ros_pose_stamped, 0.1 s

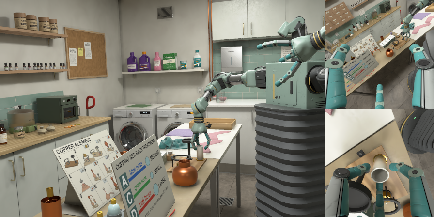R 314 -477 92, -1 -1 -100, 18 98 -1, 52, tips 0 -34 146, 29 17 146, -29 17 146. L 373 262 570, 40 -82 -40, -86 -48 14, 142, tips 0 82 147, 71 -41 147, -71 -41 147. Base. Camera 1148 1219 569, -34 -93 -13, -94 34 -4
right_pose: {position: {x: 0.3138, y: -0.4771, z: 0.0922}, orientation: {x: -0.091, y: -0.996, z: 0.003, w: 0.003}}
right_gripper: {position: 0.0515}
right_thumb: {thumb_x: 0.0000, thumb_y: -0.0336, thumb_z: 0.1460}
right_index: {index_x: 0.0293, index_y: 0.0169, index_z: 0.1462}
right_middle: {middle_x: -0.0294, middle_y: 0.0168, middle_z: 0.1463}
left_pose: {position: {x: 0.3730, y: 0.2624, z: 0.5696}, orientation: {x: 0.741, y: -0.391, z: 0.440, w: 0.323}}
left_gripper: {position: 0.1421}
left_thumb: {thumb_x: 0.0000, thumb_y: 0.0820, thumb_z: 0.1466}
left_index: {index_x: 0.0711, index_y: -0.0411, index_z: 0.1465}
left_middle: {middle_x: -0.0711, middle_y: -0.0410, middle_z: 0.1465}
base: {forward: 0.0000, left: 0.0000, turn_left: 0.000}

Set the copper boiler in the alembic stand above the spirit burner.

right_pose: {position: {x: 0.3135, y: -0.4784, z: 0.0919}, orientation: {x: -0.091, y: -0.996, z: 0.003, w: 0.003}}
right_gripper: {position: 0.0522}
right_thumb: {thumb_x: 0.0000, thumb_y: -0.0341, thumb_z: 0.1468}
right_index: {index_x: 0.0292, index_y: 0.0172, index_z: 0.1470}
right_middle: {middle_x: -0.0297, middle_y: 0.0169, middle_z: 0.1462}
left_pose: {position: {x: 0.3729, y: 0.2625, z: 0.5696}, orientation: {x: 0.741, y: -0.391, z: 0.440, w: 0.323}}
base: {forward: -0.0001, left: 0.0000, turn_left: 0.000}
